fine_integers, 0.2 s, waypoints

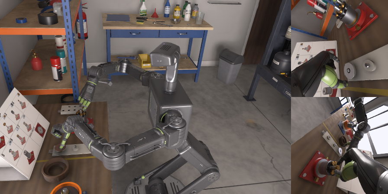R 479 -172 141, 43 -2 -90, 9 100 3, 9, tips 16 30 124, 17 61 126, 7 45 63, -10 43 56, -22 42 51. L 606 29 66, 41 15 -90, -33 94 0, 47, tips 15 -5 125, 15 -89 126, 6 -44 75, -10 -40 66, -22 -39 60. Base. Camera 370 1039 992, -18 -82 -54, -98 17 6
47880,-17168,14084,1354,26986,86,859,1567,2966,12416,1656,6139,12568,668,4512,6286,-1027,4306,5612,-2192,4161,5116,60592,2879,6590,-4496,26536,1077,4654,1512,-468,12471,1530,-8882,12576,611,-4361,7462,-992,-4018,6639,-2156,-3921,5978,0,0,0

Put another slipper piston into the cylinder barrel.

47877,-17166,14117,1355,26976,94,1359,1523,2580,12424,1532,6710,12576,668,4412,6586,-1027,4206,5912,-2092,3861,5416,60584,2879,6609,-4499,26535,1065,4667,1515,-444,12469,1533,-8901,12575,612,-4363,7473,-994,-4020,6647,-2114,-3954,5944,1,0,0
